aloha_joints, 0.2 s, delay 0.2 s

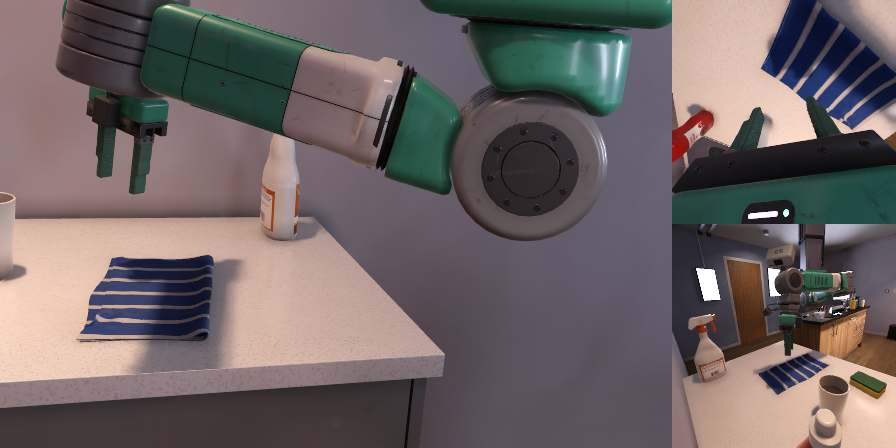R joints -97 102 92 79 -96 -84 42, 329 520 1057, 6 13 -99, -41 -90 -15, 60. Torso joints 205. Base. Camera -661 20 1306, 95 19 -27, 21 -97 7
[-1.685, 1.778, 1.611, 1.378, -1.673, -1.469, 0.732, 0.54, 0.205, 0.000, 0.000, 0.000]

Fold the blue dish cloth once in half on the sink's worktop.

done
